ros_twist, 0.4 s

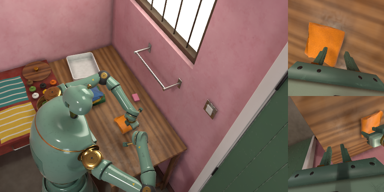R 419 -230 183, 24 18 -95, 13 97 21, 28. L 507 -13 63, 18 17 -97, 3 -99 -17, 55. Base. Camera -169 -821 1672, 43 47 -77, 82 -56 12

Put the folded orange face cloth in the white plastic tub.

right_twist: {linear: {x: 0.000, y: 0.000, z: 0.000}, angular: {x: 0.00, y: 0.00, z: 0.00}}
right_gripper: {position: 0.028}
left_twist: {linear: {x: 0.000, y: 0.011, z: -0.071}, angular: {x: 0.00, y: 0.00, z: 0.00}}
left_gripper: {position: 0.055}
cmd_vel: {linear: {x: 0.000, y: 0.000}, angular: {z: 0.000}}
